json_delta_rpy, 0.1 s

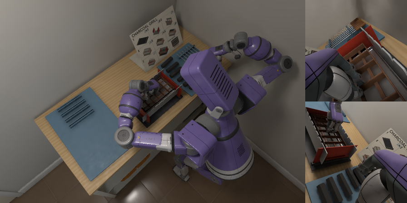R 317 -291 252, 0 0 -100, 82 57 0, 96, tips 16 -12 123, 21 106 124, 4 106 126, -12 107 122. L 460 48 110, 0 -5 -100, 3 100 -5, 0, tips 15 -41 124, 25 -54 125, 5 -54 125, -10 -43 55. Base. Camera 18 505 1222, 32 -33 -89, -69 -72 1

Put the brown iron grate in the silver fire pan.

{"right": {"grip": 0.99}, "left": {"position": {"x": 0.9, "y": 0.2, "z": -7.7}, "grip": 0.01}}
